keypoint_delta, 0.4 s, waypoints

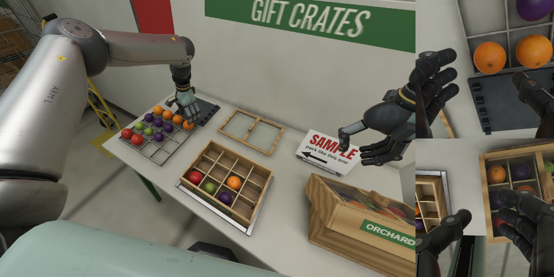R 381 332 236, 0 100 -1, 89 0 -45, 30, tips 0 -24 144, 23 23 146, 0 23 146, -23 23 146. L -98 508 564, 1 100 -1, -68 1 73, 63, tips 0 40 145, 23 -40 147, 0 -40 146, -23 -38 146. Base. Camera 608, 0 77 64, 100 0 0

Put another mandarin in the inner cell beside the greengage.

R500500500496500501504500497t500499500i500500500m500500500r500500500 L494520509498499506502501498t500500500i500501499m500500500r500500500 B500500500
